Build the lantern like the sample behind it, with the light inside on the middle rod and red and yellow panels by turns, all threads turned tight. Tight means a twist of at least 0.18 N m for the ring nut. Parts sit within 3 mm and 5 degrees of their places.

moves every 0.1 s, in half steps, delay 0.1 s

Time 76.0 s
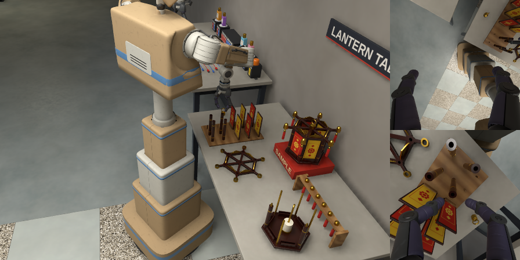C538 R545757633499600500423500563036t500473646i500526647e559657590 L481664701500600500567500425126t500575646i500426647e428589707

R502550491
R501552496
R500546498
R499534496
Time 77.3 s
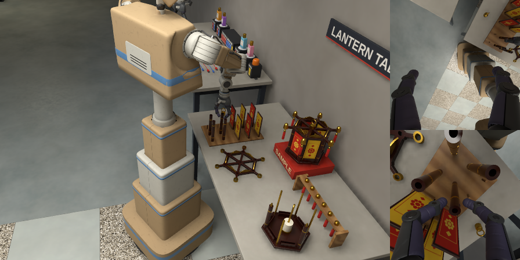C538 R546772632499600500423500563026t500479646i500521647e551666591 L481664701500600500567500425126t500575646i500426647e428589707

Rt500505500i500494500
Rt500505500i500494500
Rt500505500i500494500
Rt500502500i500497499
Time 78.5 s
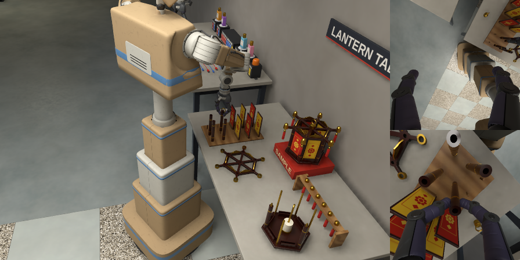C538 R546764632500600500423500563012t500486646i500514646e555663590 L481664701500600500567500425126t500575646i500426647e428589707

R501384496e544432495
R501382496e536428499
R501380494498502500500e529414504
R501388485e527404501
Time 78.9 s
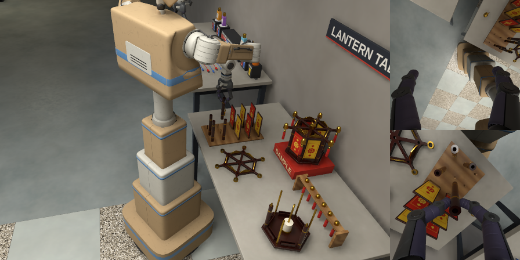C538 R546741632500600501423499563011t500486646i500514646e565650588 L481664701500600500567500425126t500575646i500426647e428589707

R515416452498506500500e538416476
R527452415498508502500e553442440
R535480393498508502500e555470421
R539492382498508502500e554486405
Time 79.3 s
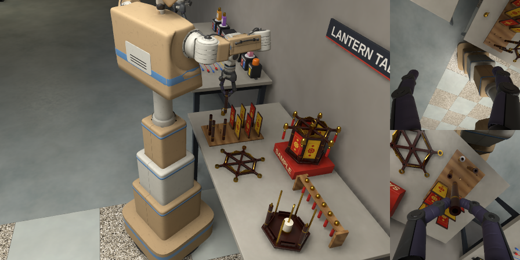C538 R550727620500600501425499566011t500486646i500514646e573634582 L481664701500600500567500425126t500575646i500426647e428589707

R537496386498508500500
R536496386498508500500
R536496388498508500500
R536496388498508500500
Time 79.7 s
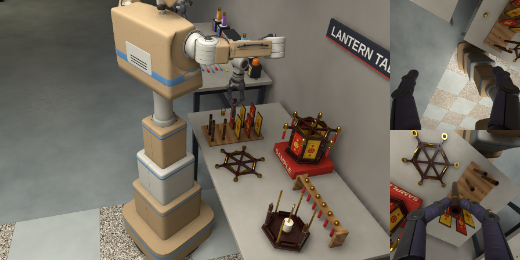C538 R558726597500600501429499571011t500486646i500514646e583632561 L481664701500600500567500425126t500575646i500426647e428589707

R538496388500508500500
R536496390500508500500
R536496388498508500500e488492374
R536496388498508500500
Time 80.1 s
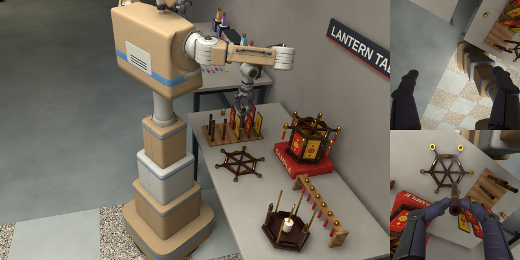C538 R566726574499600501433499575011t500486646i500514646e585631534 L481664701500600500567500425126t500575646i500426647e428589707

R536496388498508500500
R536496388500508498500
R536496388500510498500
R534496389498508498500
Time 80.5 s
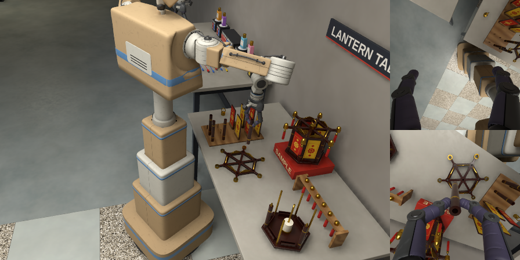C538 R573725551499600501438499578011t500486646i500514646e577631506 L481664701500600500567500425126t500575646i500426647e428589707

R536494388498508500500
R537494392500508500500
R536496390500508498500
R534496391498508498500
